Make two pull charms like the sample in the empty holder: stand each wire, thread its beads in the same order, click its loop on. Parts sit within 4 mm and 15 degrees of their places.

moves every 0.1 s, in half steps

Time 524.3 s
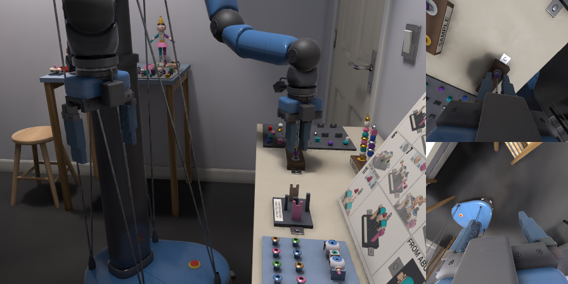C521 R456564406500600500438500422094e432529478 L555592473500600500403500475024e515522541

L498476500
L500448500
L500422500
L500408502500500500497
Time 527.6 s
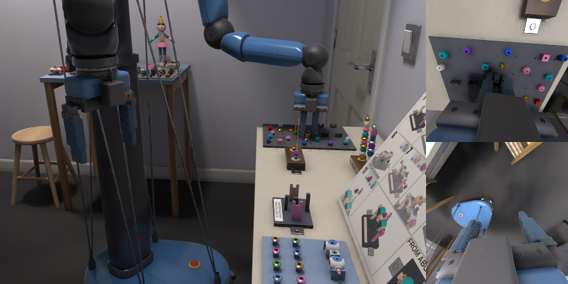C521 R456564406500600500438500422094e432529478 L575600520500600500403500525020e510528564

hold
hold
hold
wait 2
L498480498
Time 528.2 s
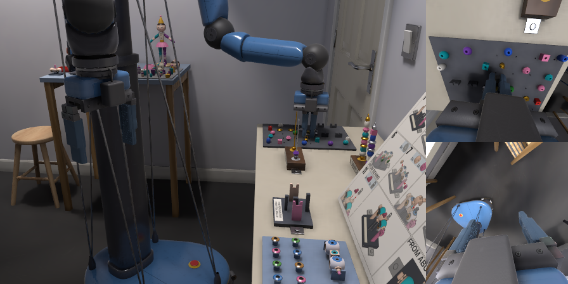C521 R456564406500600500438500422094e432529478 L575600520500600500403500525011e510528564

L497458492
L490446473500498500500
L479444452500496500500
L473438435500494500500
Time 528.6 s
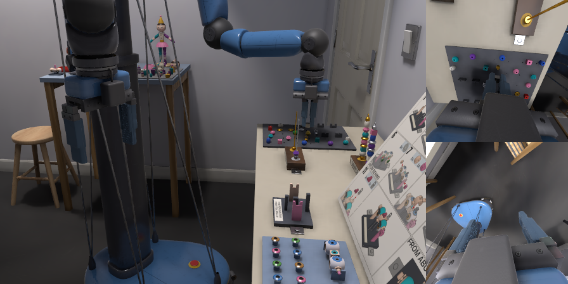C521 R456564406500600500438500422094e432529478 L572588513500600500403500523011e509528563

L470434427500494502500
L469434426498494502500
L469434426498494500500
L467436424500494500500
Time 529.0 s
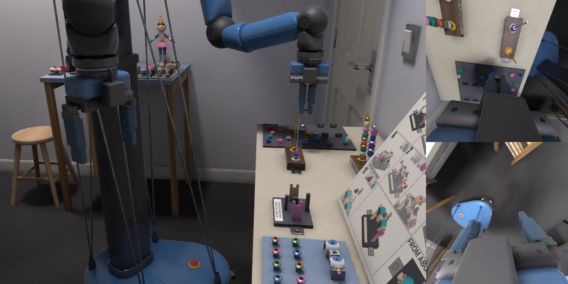C521 R456564406500600500438500422094e432529478 L566575498500600500402500519011e512527556

L467444420500494502500
L466460414
L464474414500496500500
L470488427500494500500
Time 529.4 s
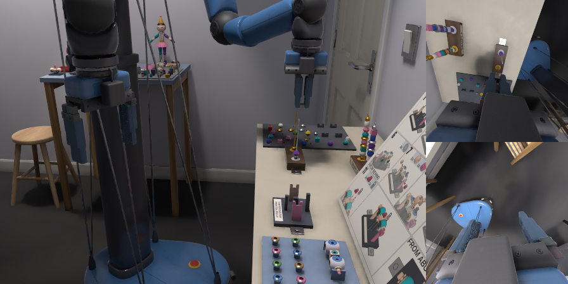C521 R456564406500600500438500422094e432529478 L557565478500600500401500514011e515523545

L479498448498496500500
L488500473
hold
hold
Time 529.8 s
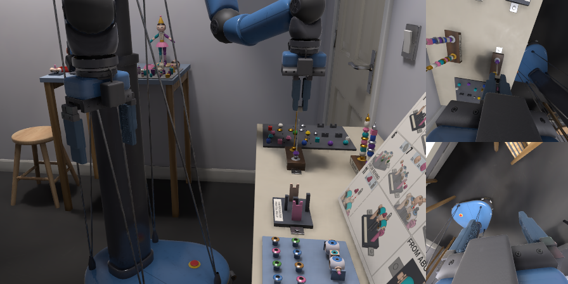C521 R456564406500600500438500422094e432529478 L555565472500600500401500513011e515521540

hold
hold
hold
L500508500
